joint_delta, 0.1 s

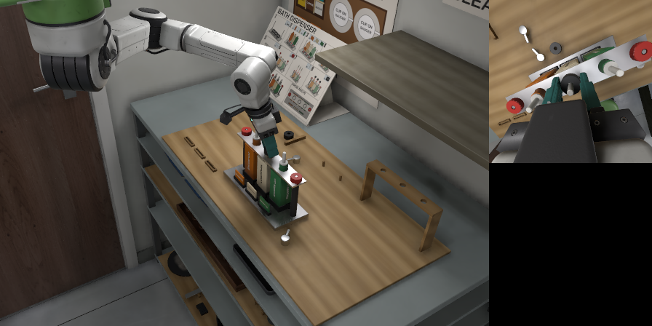R joints -53 78 99 113 -64 -76 -48, 766 -46 170, 26 -6 -96, -25 -97 0, 32. Torso joints 570. Base. Camera 154 -934 950, 41 68 -61, 86 -51 0

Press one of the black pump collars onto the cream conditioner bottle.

R502493509492506505503490 T499 B500500500
